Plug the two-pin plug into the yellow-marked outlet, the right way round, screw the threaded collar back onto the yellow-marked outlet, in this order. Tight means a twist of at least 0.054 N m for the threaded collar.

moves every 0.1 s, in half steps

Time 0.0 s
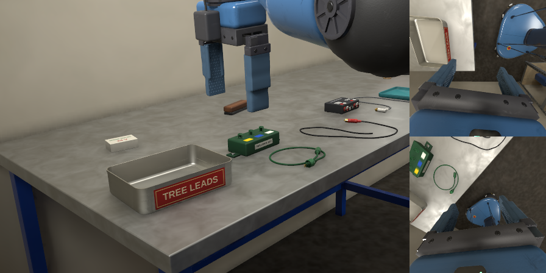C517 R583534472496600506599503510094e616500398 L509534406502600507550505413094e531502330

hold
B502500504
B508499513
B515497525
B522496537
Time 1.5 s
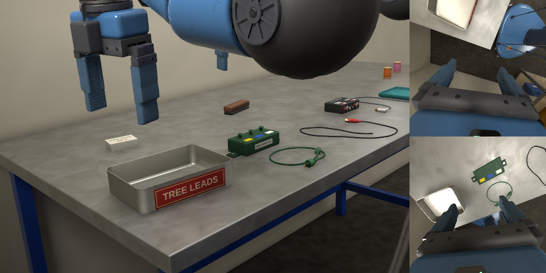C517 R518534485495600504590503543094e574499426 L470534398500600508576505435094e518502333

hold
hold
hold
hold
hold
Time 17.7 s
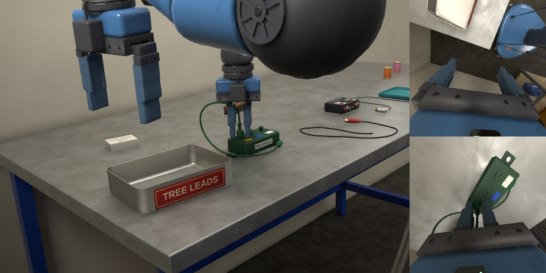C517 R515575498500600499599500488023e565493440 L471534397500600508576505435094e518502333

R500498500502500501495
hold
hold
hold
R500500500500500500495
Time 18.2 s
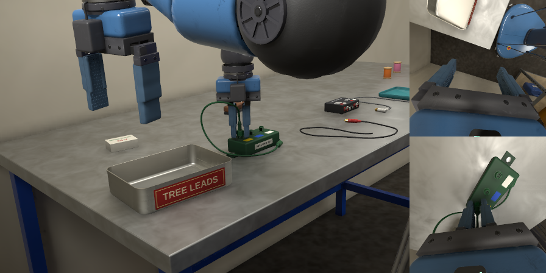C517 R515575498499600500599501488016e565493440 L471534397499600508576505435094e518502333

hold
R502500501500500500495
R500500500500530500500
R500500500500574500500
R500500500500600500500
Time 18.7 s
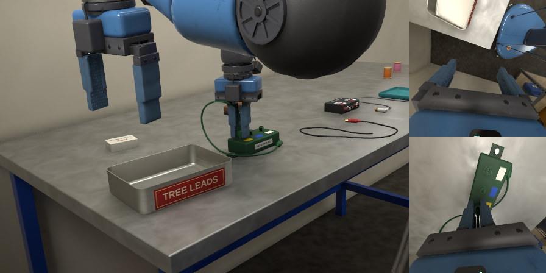C517 R515575498499600500588500453015e565493440 L471534397500600508576505435094e518502333

R502500501500608500500
R502500501500608500500
R502500501500608500500
R500500500501608498500
R500500500501608498500
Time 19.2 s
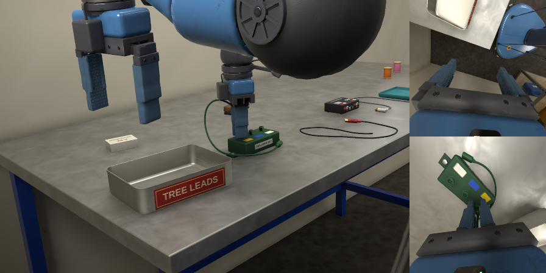C517 R515575498500600500516500401015e565493439 L471534397500600508576505435094e518502333

R502500501500610500500
R502500501500610500500
R502500501500610500500
R502500501500608500500
R502498501500608500500
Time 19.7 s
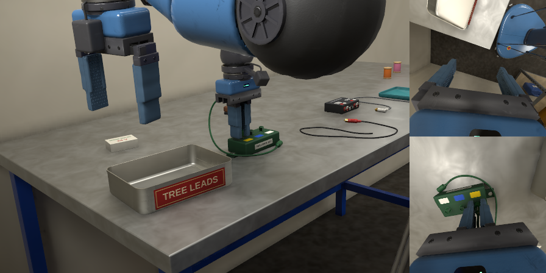C517 R515575498500600500417500444015e565493439 L471534397500600508576505435094e518502333

R502498501500610500500
R502498501500610500500
R502498501500608500500
R502498501501608498500
R502498501501608498500
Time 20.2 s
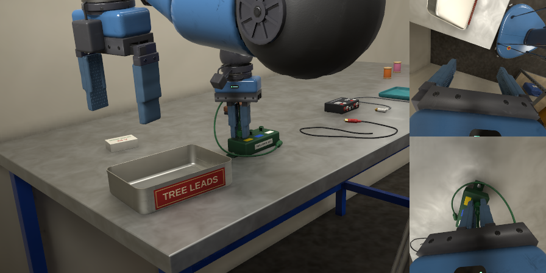C517 R515575498501600500410501543015e564493440 L471534397500600508576505435094e518502333

R502498501500608500500
R502498501502610501500
R502498501502610501500
R502498501500608500500
R502498501500608500500
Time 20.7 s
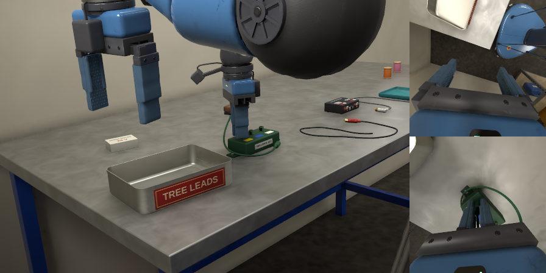C517 R515575498500600499490501600015e564493440 L471534397500600508576505435094e518502333

R502498501500608500510
R502498501500580500507
R502498501501538498500
hold
hold
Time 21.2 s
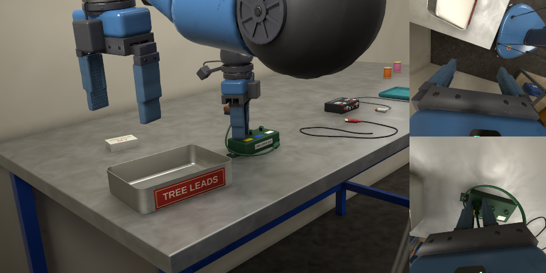C517 R516575498501600499537500593022e564493440 L471534397499600508576505435094e518502333

R499498497500470500500
R498498499500426500500
R500500500500398500500
R500500500500390500500
R501500498500392500500
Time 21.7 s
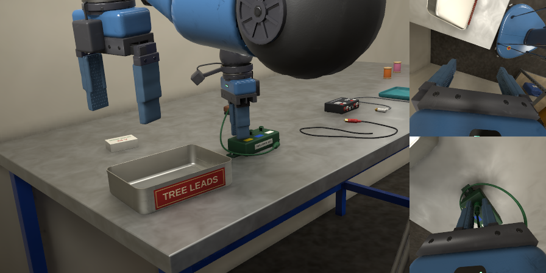C517 R515575498501600500471500596022e564493440 L471534397500600508576505435094e518502333

R500498500500392500500
R502498501500390500500
R500500500498390499500
R500500500498390499500
R500498500500390500500
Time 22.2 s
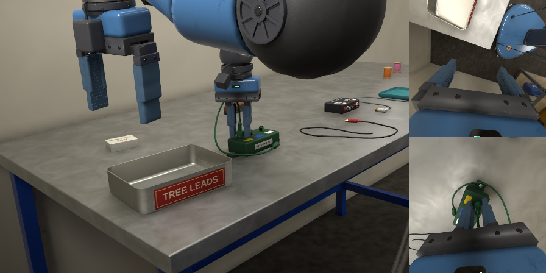C517 R515575498500600500401500513022e564493440 L471534397500600508576505435094e518502333

R500500500500392500500
R500500500500392500500
R500498500500390500500
R501500498500390500500
R501500498500392500500
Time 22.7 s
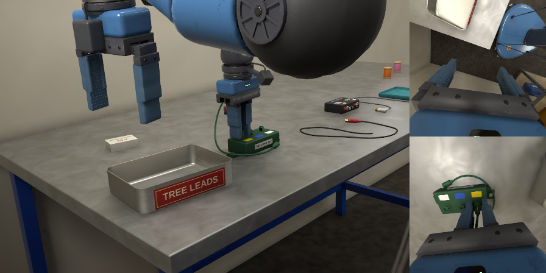C517 R515575498500600501438500421022e565493439 L471534397499600508576505435094e518502333

R500500500500392500500
R500500500498390499500
R500500500500390500500
R500498500500392500500
R500498500501392498500
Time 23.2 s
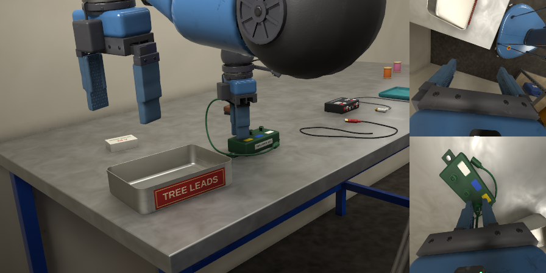C517 R515575498499600500536500407022e565493439 L471534397499600508576505435094e518502333

R500498500500390500500
R501500498500390500500
R500500500500392500500
R500500500500392500500
R500498500500420500500
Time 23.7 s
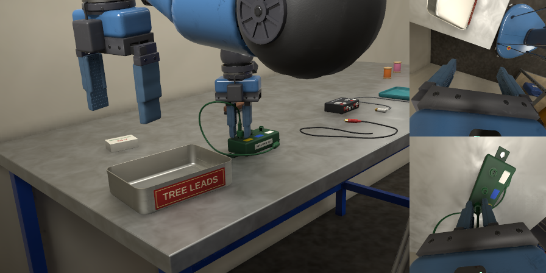C517 R515575498500600499596500474022e565493440 L471534397499600508576505435094e518502333

R501500498500464500500
hold
R500500500500500500495
hold
hold
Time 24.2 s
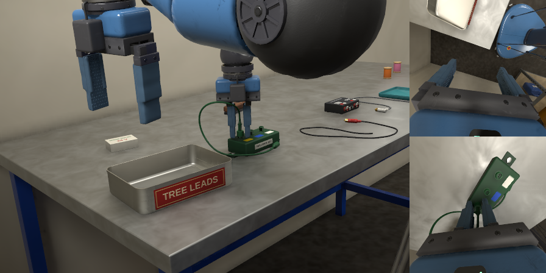C517 R515575498500600499599500489022e565493440 L471534397499600508576505435094e518502333

hold
hold
R502498501500500500495
hold
hold
R500498500500500500495
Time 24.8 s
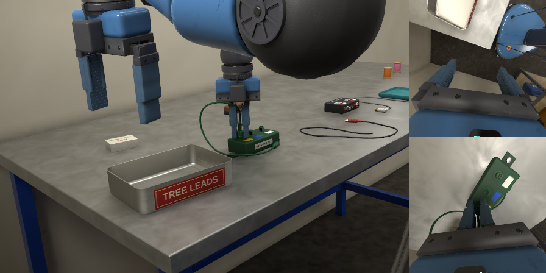C517 R515575498500600499599500489015e565493440 L471534397500600508576505435094e518502333

R500498500500528500500
R500498500502574501500
R500498500502602501500
R500498500500608500500
R500498500500608500500
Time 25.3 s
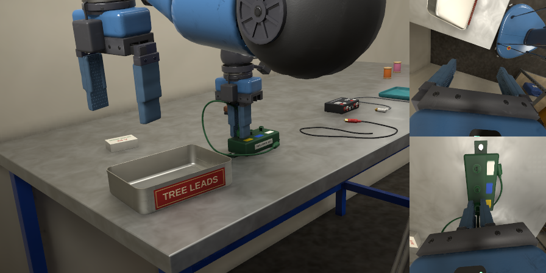C517 R515575498500600500571500429015e565493440 L471534397500600508576505435094e518502333

R500498500500608500500
R502498501500608500500
R502498501502610501500
R502498501502610501500
R500498500500610500500
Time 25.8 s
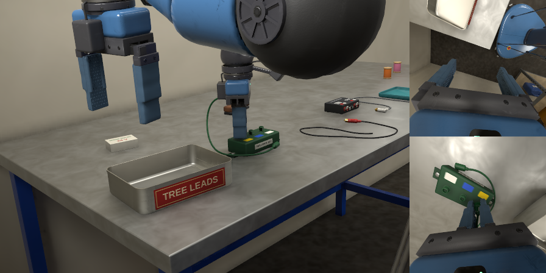C517 R515575498499600501476500403015e565493439 L471534397500600508576505435094e518502333

R500498500500610500500
R502498501500608500500
R502498501500608500500
R502498501500610500500
R502498501501610498500
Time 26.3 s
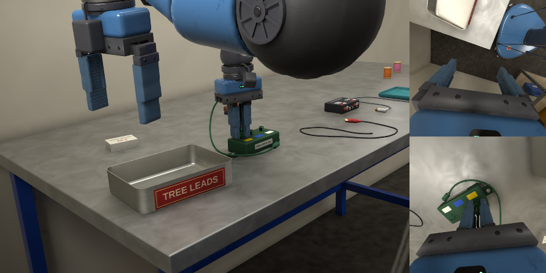C517 R515575498500600500404500471015e565493440 L471534397500600508576505435094e518502333

R502498501501610498500
R502498501502608501500
R502498501502608501500
R502498501500610500500
R502498501500610500500
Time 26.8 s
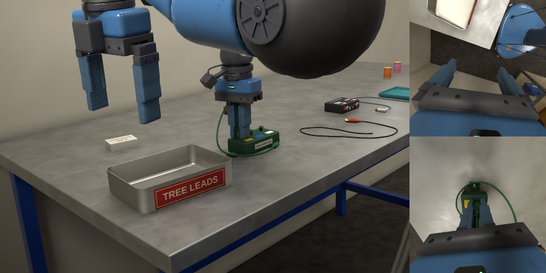C517 R515576498500600500420500560015e564493440 L471534397500600508576505435094e518502333

R502498501500608500500
R502498501500608500500
R502496501501610498500
R502496501501610498500
R502496501500580500500
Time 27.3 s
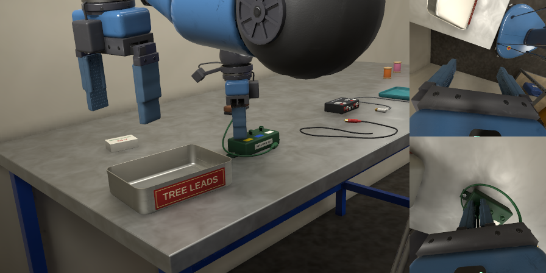C517 R515576498501600499511501599015e564492440 L471534397500600508576505435094e518502333

R502496501502536501500
hold
hold
hold
R503496499500500500510
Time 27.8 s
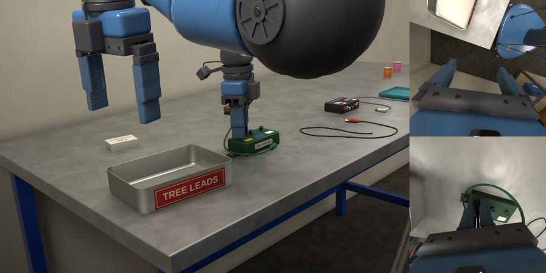C517 R515576498500600500537500593015e565493440 L471534397500600508576505435094e518502333

R503496499500500500508
hold
hold
R501500498
R500500500500470500500
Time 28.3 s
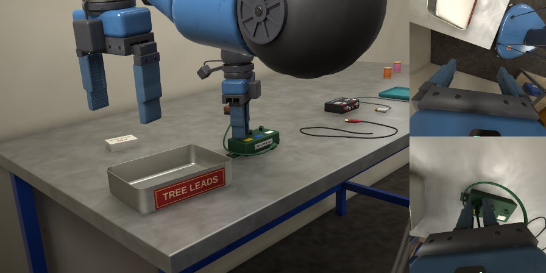C517 R516575498500600500537500593023e565493440 L471534397499600508576505435094e518502333

R500500500500426500500
R500500500500400500500
R500500500500392500500
R500500500500390500500
R500498500500390500500
